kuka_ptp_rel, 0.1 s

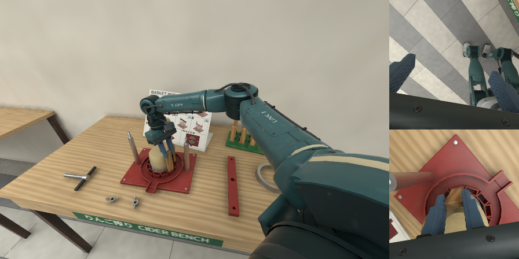R joints 95 30 -105 71 -76 94 -157, 516 -210 143, -25 -8 -96, -28 96 -1, 24. L joints 128 67 -94 107 -64 115 37, 363 327 391, -1 -1 -100, -15 -99 1, 110. Torso joints 404. Base. Head -35 34. Camera 102 -51 551, 68 -48 -56, -58 -82 0

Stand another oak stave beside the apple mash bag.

R: PTP_REL {A1 -0.30, A2 -0.08, A3 -0.06, A4 -0.12, A5 -0.14, A6 -0.27, A7 -0.04}
R: GRIP(11.9)
